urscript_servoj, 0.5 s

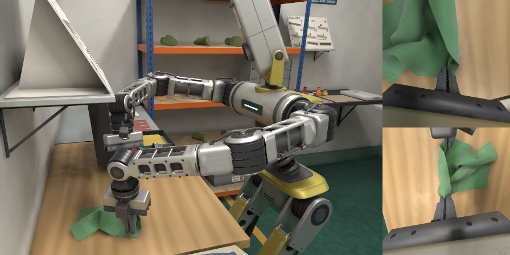R joints 97 22 -99 76 -74 77 -42, 518 -56 108, -1 20 -98, 100 7 0, 2. L joints 87 19 -101 58 -74 77 -87, 548 103 16, -10 -17 -98, -84 55 -1, 3. Torso joints 341. Base. Camera 710 824 531, -40 -87 -30, -91 41 2
servoj([1.7014, 0.3823, -1.7197, 1.3190, -1.2931, 1.3520, -0.7333]) # right
rq_move(251) # right
servoj([1.5217, 0.3313, -1.7637, 1.0157, -1.2971, 1.3461, -1.5143]) # left
rq_move(249) # left
set_torso([0.341])
set_base([0.000, 0.000, 0.0000])

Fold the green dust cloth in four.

servoj([1.8068, 0.4749, -1.6989, 1.4683, -1.3492, 1.3400, -0.6192]) # right
rq_move(249) # right
servoj([1.6815, 0.4697, -1.7029, 1.2701, -1.3041, 1.3341, -1.2500]) # left
rq_move(242) # left
